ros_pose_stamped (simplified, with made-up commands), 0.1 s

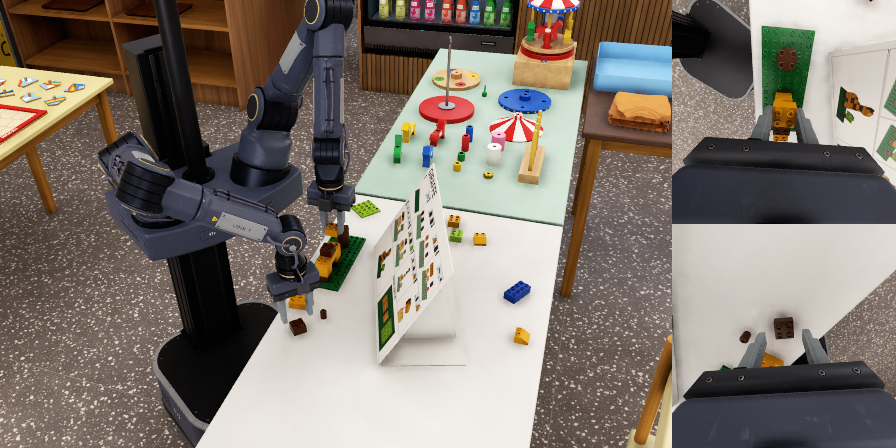R 477 -38 54, 0 -1 -100, -22 -98 0, 52. L 334 180 116, 0 0 -100, 85 52 0, 31. Base. Camera 1469 -619 1118, -66 47 -58, 61 79 -5
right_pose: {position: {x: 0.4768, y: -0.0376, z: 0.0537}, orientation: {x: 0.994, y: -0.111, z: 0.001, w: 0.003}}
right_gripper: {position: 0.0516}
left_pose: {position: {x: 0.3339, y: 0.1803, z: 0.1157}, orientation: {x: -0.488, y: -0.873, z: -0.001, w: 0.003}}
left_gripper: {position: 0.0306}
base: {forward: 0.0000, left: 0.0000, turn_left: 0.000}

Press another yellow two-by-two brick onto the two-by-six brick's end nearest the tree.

right_pose: {position: {x: 0.4769, y: -0.0374, z: 0.0536}, orientation: {x: 0.994, y: -0.111, z: 0.001, w: 0.003}}
left_pose: {position: {x: 0.3361, y: 0.1747, z: 0.0961}, orientation: {x: -0.482, y: -0.876, z: -0.001, w: 0.002}}
left_gripper: {position: 0.0211}
